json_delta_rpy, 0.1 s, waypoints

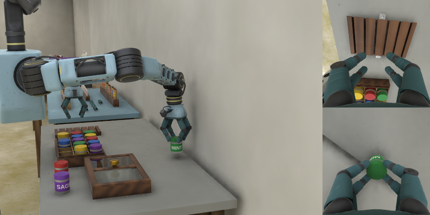R 585 -183 80, 5 -2 -100, -48 88 -4, 26, tips 18 -20 130, 19 22 130, -19 22 130, -19 -20 130. L 340 329 105, 0 0 -100, 99 -14 0, 43, tips 19 29 131, 19 -30 131, -19 -29 131, -19 29 131. Base. Camera -191 -1530 502, 46 87 -19, 88 -47 -1

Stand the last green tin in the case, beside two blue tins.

{"right": {"position": {"x": -24.8, "y": 19.6, "z": 51.6}, "rotation": {"roll": 0.0, "pitch": 0.1, "yaw": 5.9}, "grip": 0.10, "thumb": {"thumb_x": -0.2, "thumb_y": 10.2, "thumb_z": -3.7}, "index": {"index_x": 0.0, "index_y": -17.8, "index_z": -6.1}, "middle": {"middle_x": 0.0, "middle_y": -17.0, "middle_z": -6.0}, "ring": {"ring_x": 0.0, "ring_y": 17.8, "ring_z": -6.5}}, "left": {"position": {"x": -0.3, "y": 0.6, "z": -0.1}, "rotation": {"roll": 0.1, "pitch": 0.0, "yaw": -0.2}, "thumb": {"thumb_x": 0.0, "thumb_y": -0.1, "thumb_z": 0.0}, "index": {"index_x": 0.0, "index_y": 0.7, "index_z": 0.0}, "middle": {"middle_x": 0.0, "middle_y": 0.1, "middle_z": 0.1}, "ring": {"ring_x": 0.0, "ring_y": -0.4, "ring_z": -0.1}}, "base": {"forward": -0.2, "left": 0.2, "turn_left": 0.0}}
